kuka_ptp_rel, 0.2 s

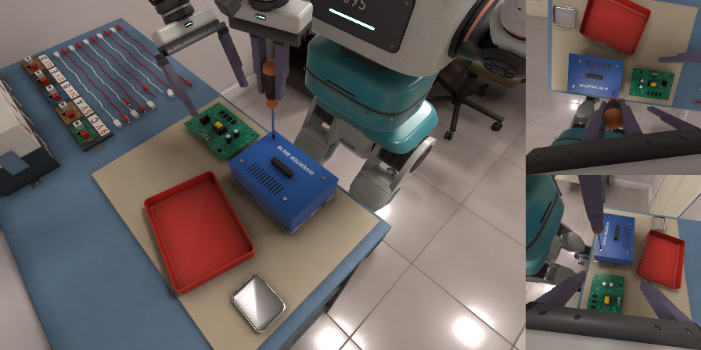R joints 86 71 -75 126 113 -76 -35, 353 -169 172, 0 50 -87, 100 0 -1, 128. L joints 140 2 -108 103 139 -70 100, 299 -51 228, 0 0 -100, 29 -96 0, 29. Torso joints 319. Base. Camera 615 302 614, -35 -45 -82, -74 67 -5

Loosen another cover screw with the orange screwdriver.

R: PTP_REL {A1 0.05, A2 -0.11, A3 0.02, A4 -0.18, A5 0.08, A6 -0.11, A7 -0.03}
L: PTP_REL {A1 1.89, A2 -0.46, A3 -1.91, A4 -0.10, A5 2.54, A6 1.37, A7 21.22}
L: GRIP(0.1)
